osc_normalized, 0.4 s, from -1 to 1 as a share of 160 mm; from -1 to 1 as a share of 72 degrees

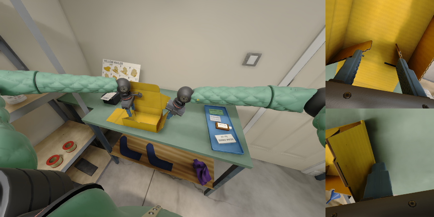R 628 137 924, -2 40 -92, 4 -91 -40, 0. L 609 401 916, 3 -5 -100, -99 -16 -2, 59. Base. Head 17 41. Camera 140 27 1443, 71 22 -67, 29 -96 0

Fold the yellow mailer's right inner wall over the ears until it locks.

[0.231, -0.002, -0.015, -0.047, 0.098, 0.002, 1.00, 0.000, 0.002, -0.001, 0.000, 0.000, 0.000, -0.08, 0.000, 0.000, 0.000, 0.000, 0.000]
